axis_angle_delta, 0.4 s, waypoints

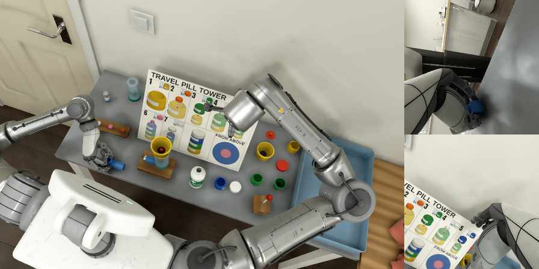R 537 -167 1195, 0 0 -100, 100 0 0, 104, tips 9 -10 133, 25 112 135, 7 113 135, -11 113 131. L 355 216 862, 5 -64 -76, 100 7 0, 23, tips 15 -30 134, 26 -69 136, 7 -69 136, -11 -43 71. Camera -1 -180 2070, 45 8 -89, 36 -93 9

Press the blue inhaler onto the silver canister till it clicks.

right position: 0.0 0.0 0.0; rotation: 0.37 -0.93 0.04 0.1
left position: 0.0 0.0 0.2; gripper: 0.6; thumb: 0.3 -3.1 -1.2; index: -0.2 1.7 -0.6; middle: -0.1 1.3 -0.6; ring: 0.0 0.0 -0.5
